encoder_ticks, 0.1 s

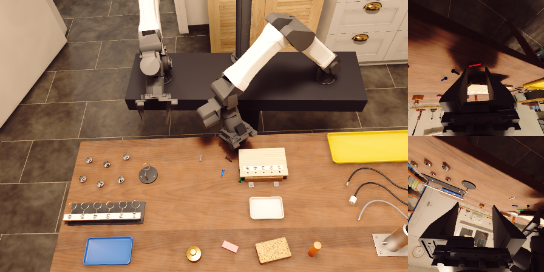R joints 9 -47 162 14 95 -14, 296 -289 104, 78 3 -63, -24 94 -25, 75. L joints 56 41 84 59 119 93, 329 -17 23, 36 32 -88, -60 80 4, 40. Camera 937 -18 1008, -54 -10 -83, -6 100 -7
2151,1510,3893,2209,3130,1883,75,2680,2513,3008,2715,3397,3102,40

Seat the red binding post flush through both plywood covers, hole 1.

2151,1510,3893,2209,3130,1883,75,2680,2521,3008,2703,3397,3105,40
